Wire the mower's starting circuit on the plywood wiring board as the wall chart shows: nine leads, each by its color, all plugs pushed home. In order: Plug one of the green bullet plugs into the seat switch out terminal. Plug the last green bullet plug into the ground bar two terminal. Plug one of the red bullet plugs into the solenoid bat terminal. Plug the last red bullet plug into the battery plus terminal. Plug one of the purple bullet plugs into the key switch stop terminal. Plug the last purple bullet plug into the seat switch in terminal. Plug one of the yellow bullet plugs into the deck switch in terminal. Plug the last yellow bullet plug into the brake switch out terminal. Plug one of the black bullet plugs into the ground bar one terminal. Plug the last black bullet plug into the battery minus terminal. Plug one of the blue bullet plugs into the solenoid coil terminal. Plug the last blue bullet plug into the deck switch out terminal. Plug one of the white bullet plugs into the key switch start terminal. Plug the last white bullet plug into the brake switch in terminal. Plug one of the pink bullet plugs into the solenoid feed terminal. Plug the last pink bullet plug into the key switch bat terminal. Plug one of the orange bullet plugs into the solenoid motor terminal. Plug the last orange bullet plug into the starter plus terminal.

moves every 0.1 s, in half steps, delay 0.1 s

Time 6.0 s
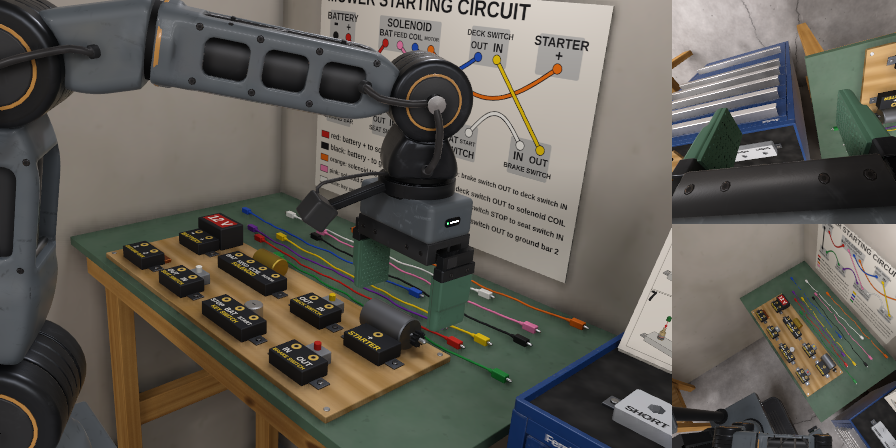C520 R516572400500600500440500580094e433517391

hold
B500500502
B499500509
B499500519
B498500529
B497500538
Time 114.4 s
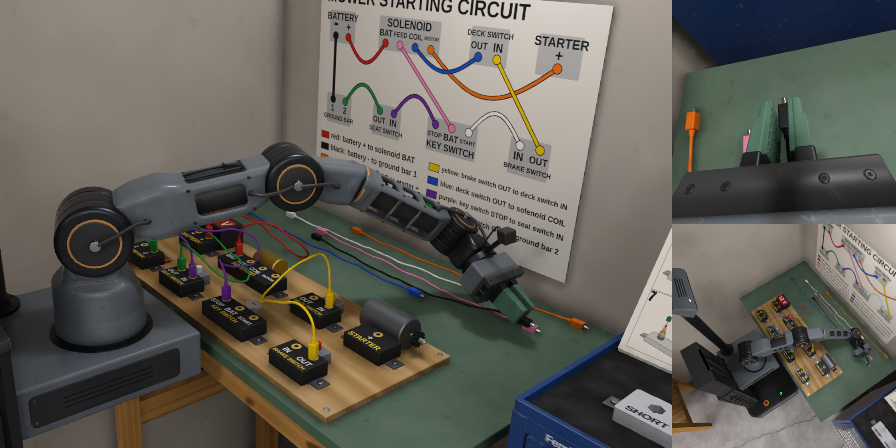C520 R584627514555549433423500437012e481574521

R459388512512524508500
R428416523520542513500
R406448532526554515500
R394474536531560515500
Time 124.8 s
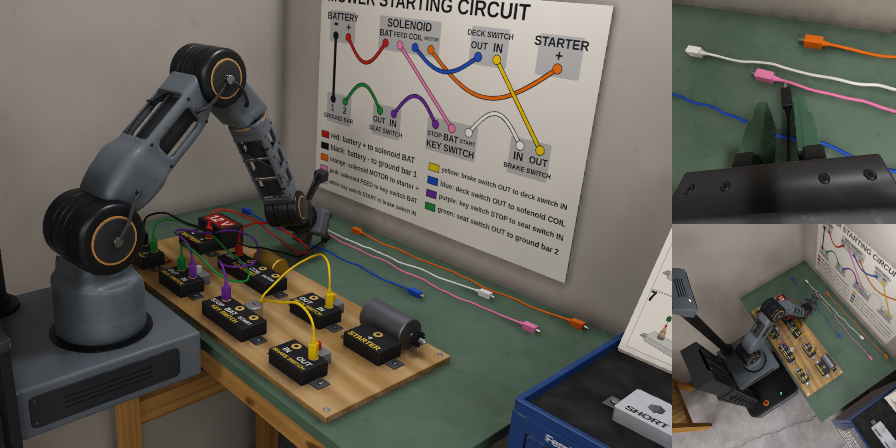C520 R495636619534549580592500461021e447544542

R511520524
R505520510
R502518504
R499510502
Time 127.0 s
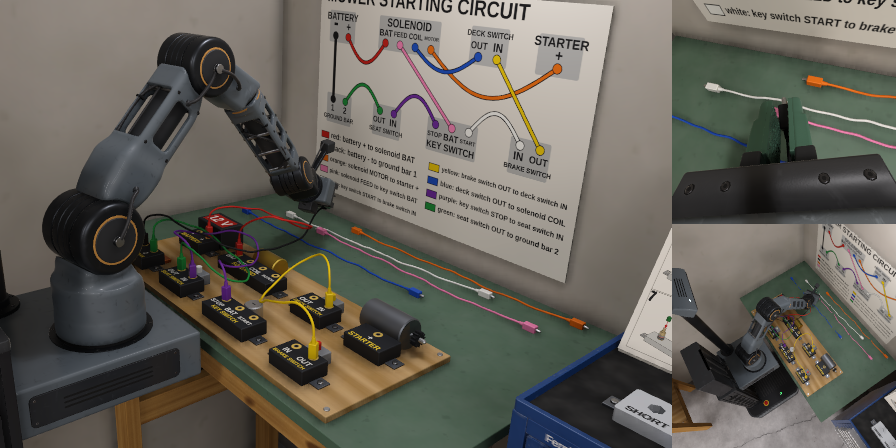C520 R496616624533550580592500461012e441535535

R487456499490482505500
R485470497488480504500
R482480498486476503500
R478486498483472504500
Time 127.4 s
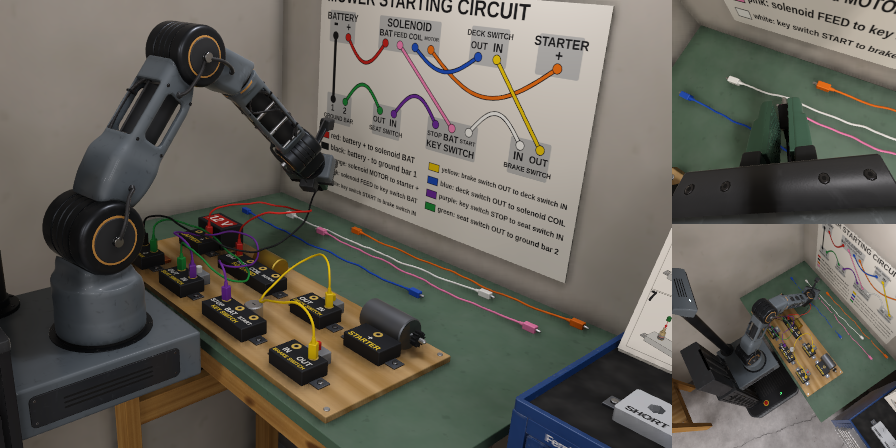C520 R493609624520558579597500476012e439531532

R470490495478464505500
R464492493473458504500
R454492490468450501500
R445492486466444497500
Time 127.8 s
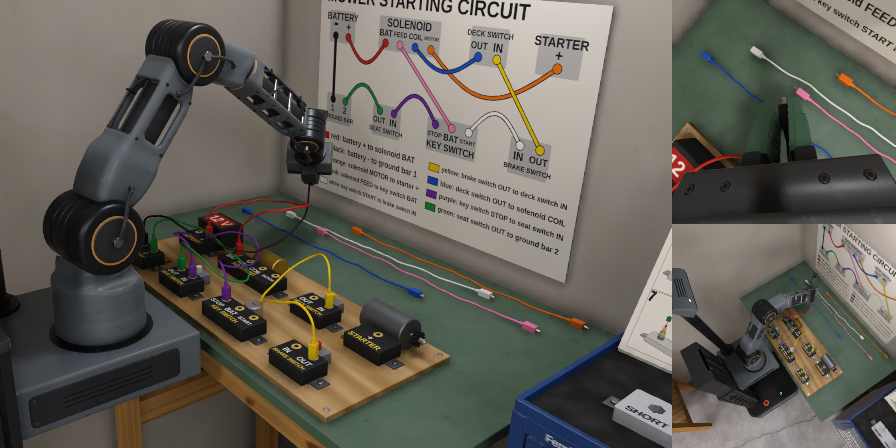C520 R487607623500570571600500500012e439531531

R437490483464442493500
R433492483463440491500
R425492480464440486500
R419492479466440483500
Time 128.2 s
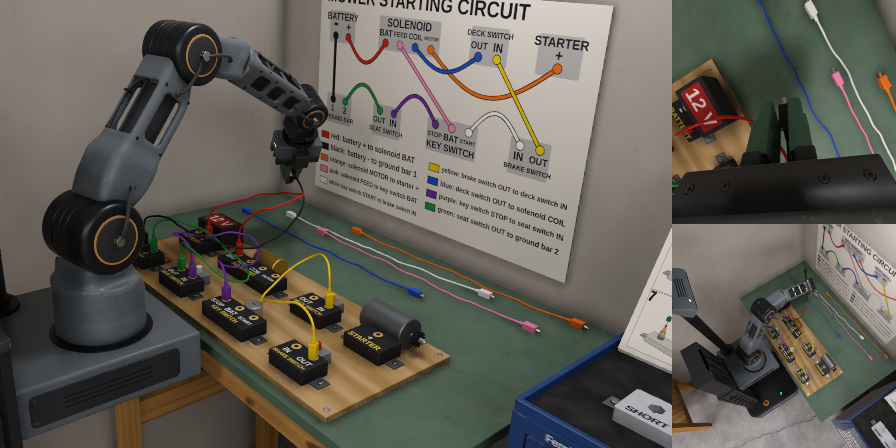C520 R472605619478588542589500546012e436531533

R414490478471440479500
R411492476472438477500
R410494473474438474500
R413494473478440472500
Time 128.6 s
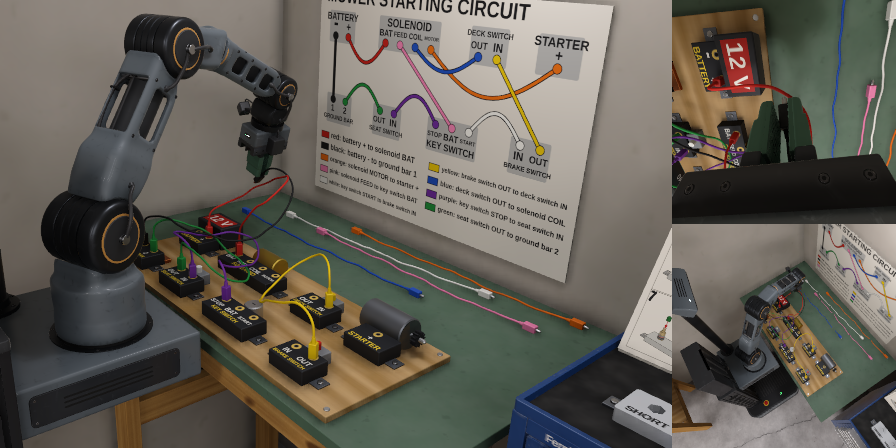C520 R454603613482598514561500580012e428529534

R416496475482440469500
R424498475486440467500
R431504477488442466500
R438506479491442466500
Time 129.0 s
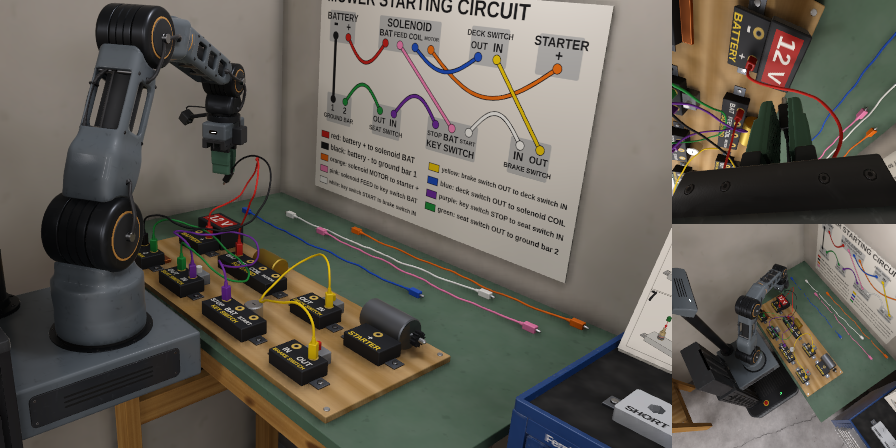C520 R438603608504600499521500598012e418525531

R445512481497440465500
R453514481501442465500
R455518481506442466500
R458520485507444467500
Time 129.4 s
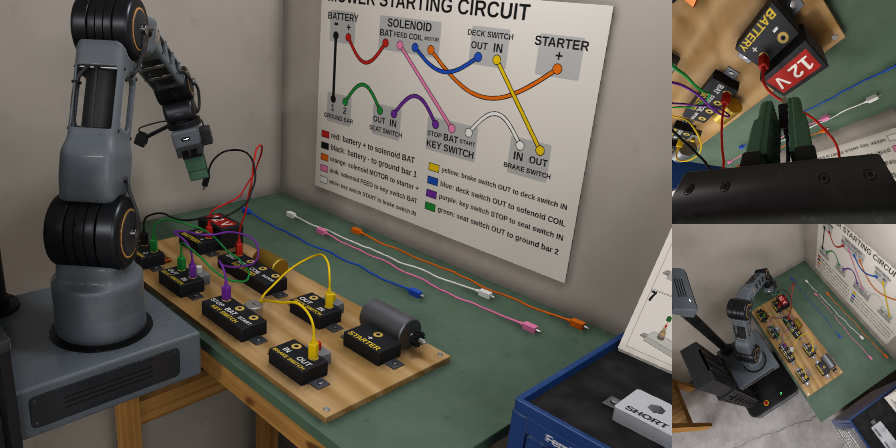C520 R428606604527596505483500599012e412523527

R465522487509450470500
R473522490510460478500
R483524494508474488500
R492524497503488495500
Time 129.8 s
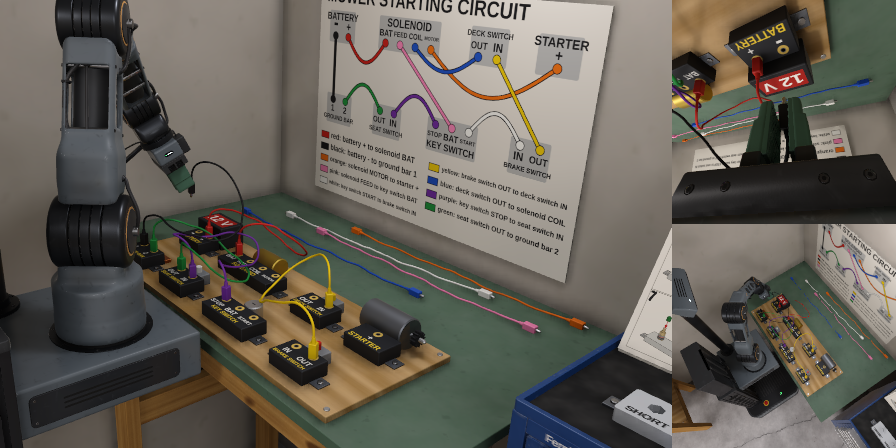C520 R421610602541588522451501587012e407520521

R500516500
hold
hold
hold
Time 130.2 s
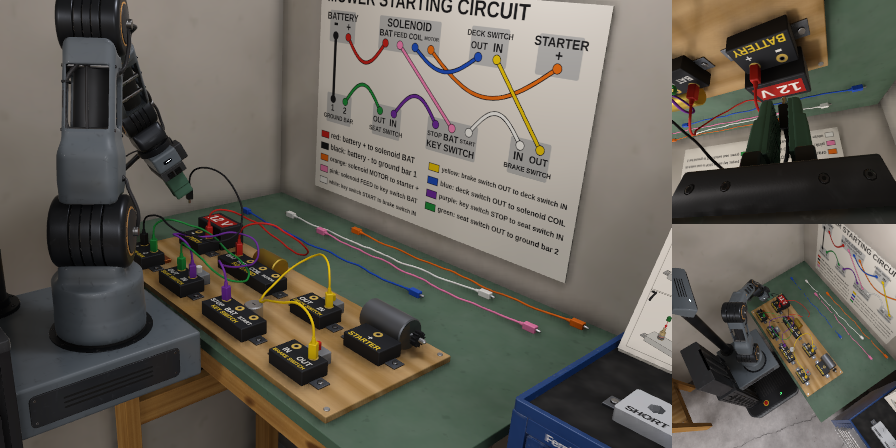C520 R421613602541588524449500586012e407521521

R505514503
R510532506
R515556510
R520568510
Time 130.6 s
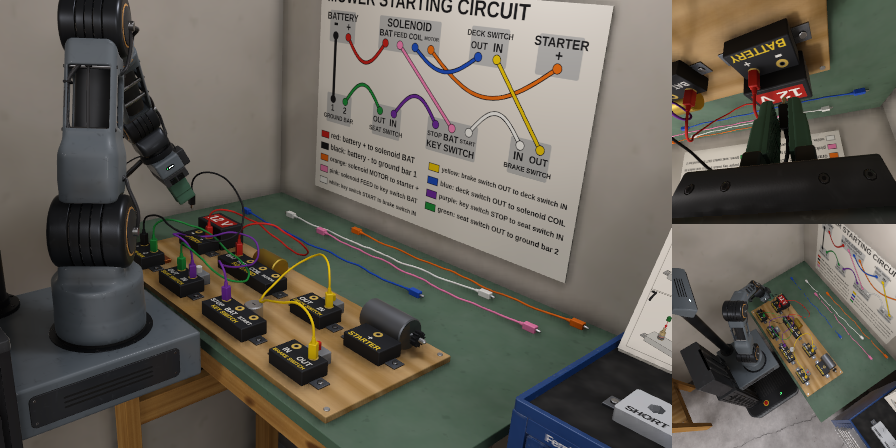C520 R422618603541588524449501586012e407521524

R516560508
R508540505
R503524502
R502514501
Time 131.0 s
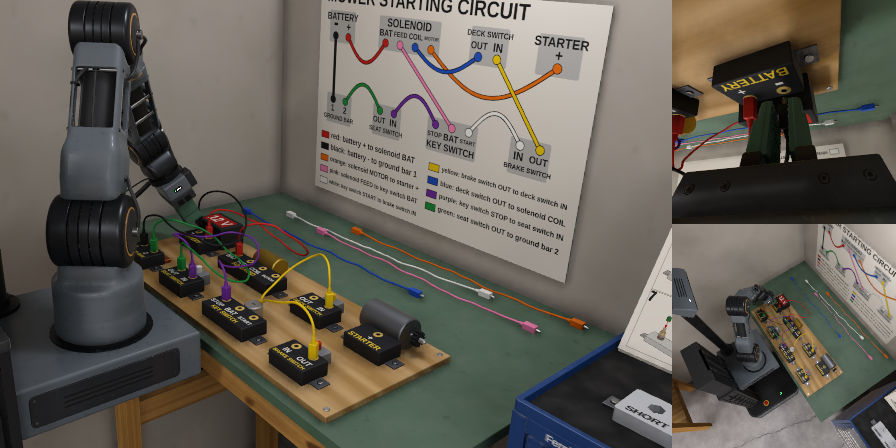C520 R425630604542588524449501586012e408526533

R500510500
R498512499
R499514497
R499516497
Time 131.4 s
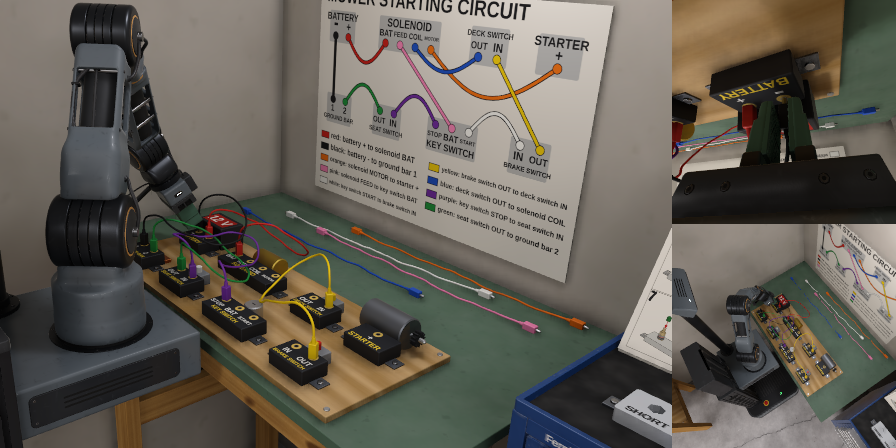C520 R425631604542587525449500586012e407526534

R499518497
R499520497
R499520497
hold
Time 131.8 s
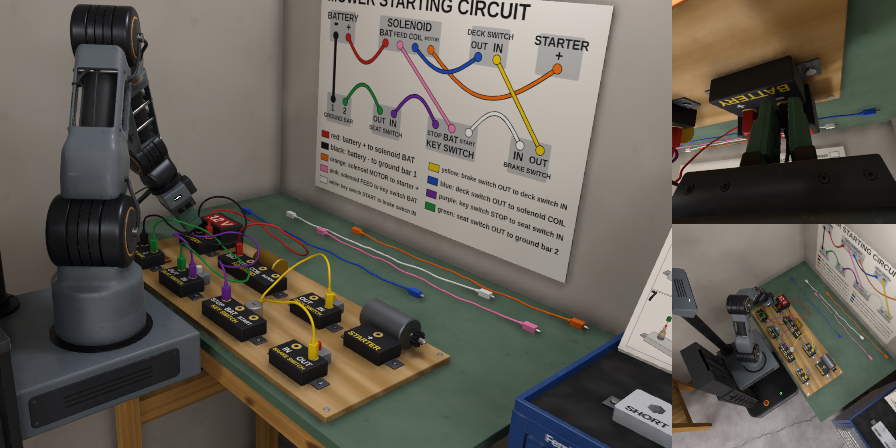C520 R425633604543587525449500586012e407527536

hold
R501508498
R501504498498500503510
R501504498498500503506
hold
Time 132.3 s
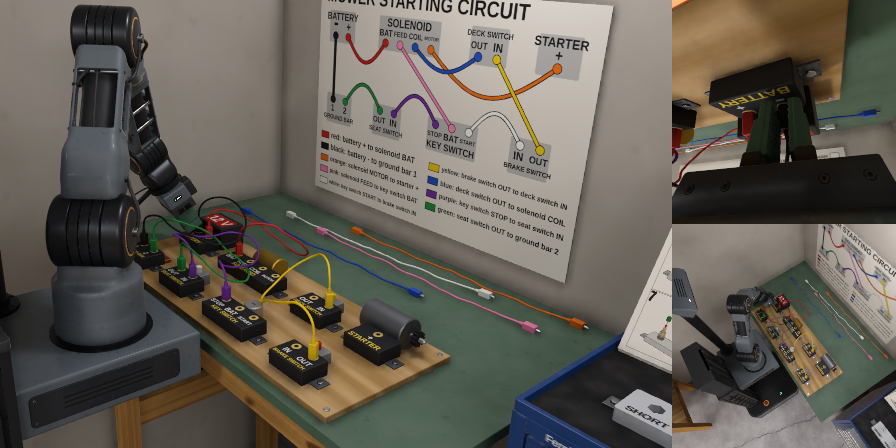C520 R425633604542587525449500586012e407527535

hold
R498498499
R497488498
R493474496
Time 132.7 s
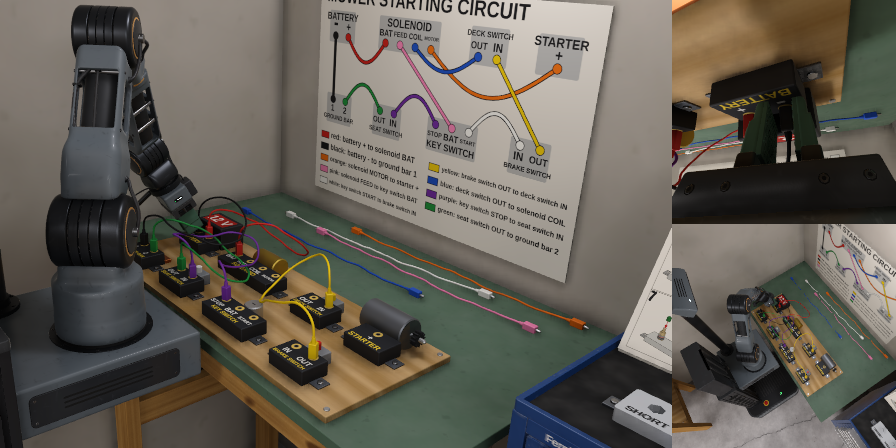C520 R425633604541588524449500586018e407527535

R490452494
R491434496500502500500
R498414506496510507500
R509408515489520517504
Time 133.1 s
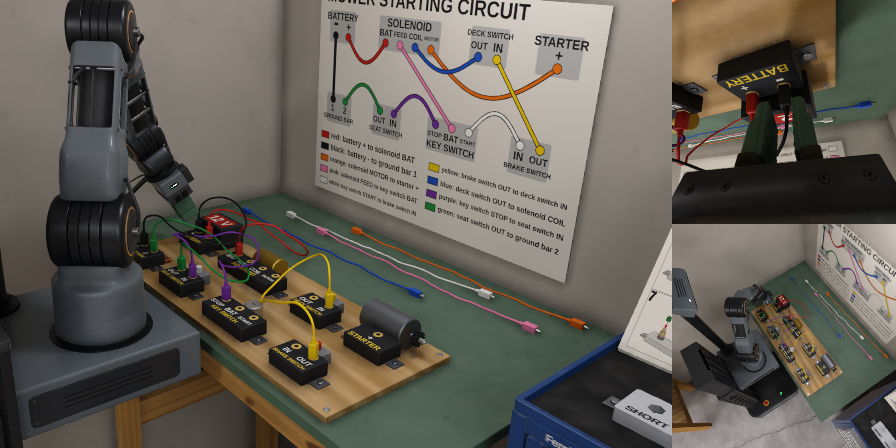C520 R423622603541588524450500586018e407523527

R519422529484532532500
R523440541484542544500
R530460550485546550500
R535468556488546552500
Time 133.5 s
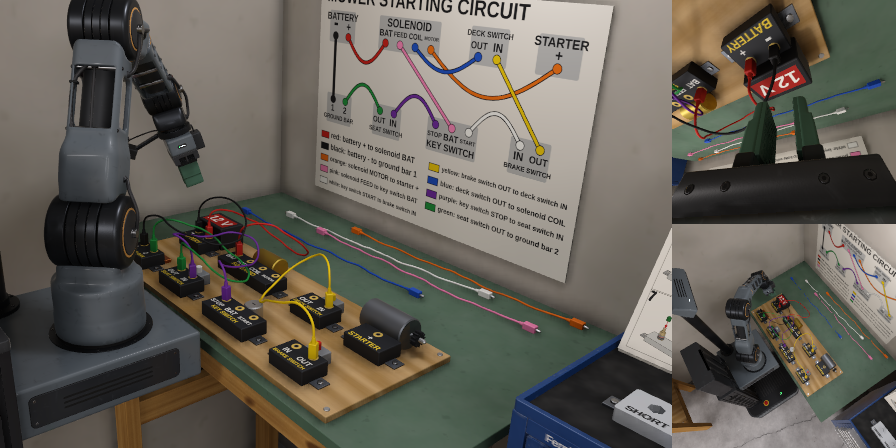C520 R427606610521598506473500596022e413525531

R543480563494548553500
R548492574499548554500
R553504580503548554500
R559512583507548552500
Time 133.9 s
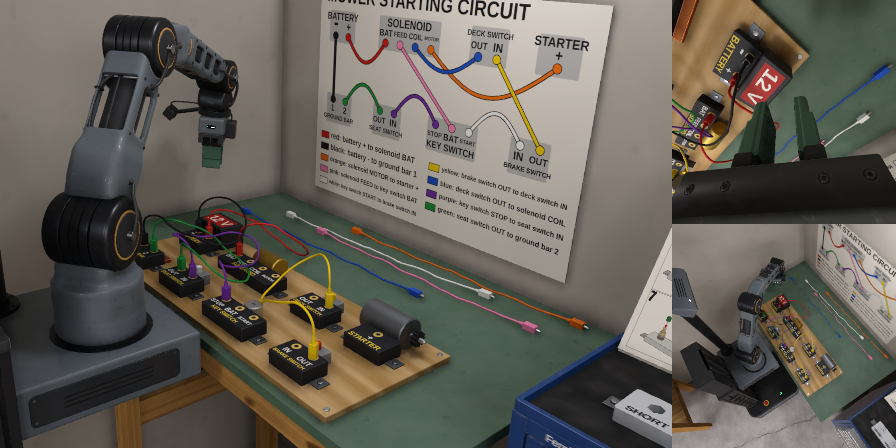C520 R436602624483598501507500600022e424536546

R557516582512548551500
R555516578518548550500
R550518570521548549500
R546520561525548547500
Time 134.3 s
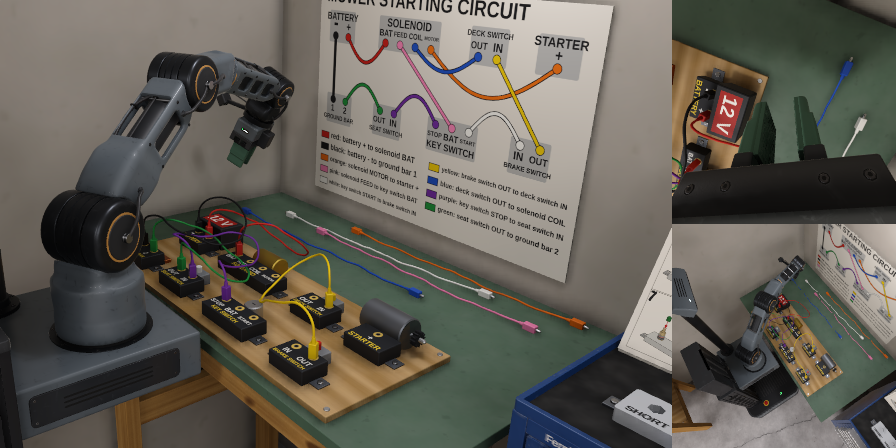C520 R446604639454587518537500593022e435548554

R541524555530548546500
R538532548533548540500
R533560538529542533500
R523588527523532524500
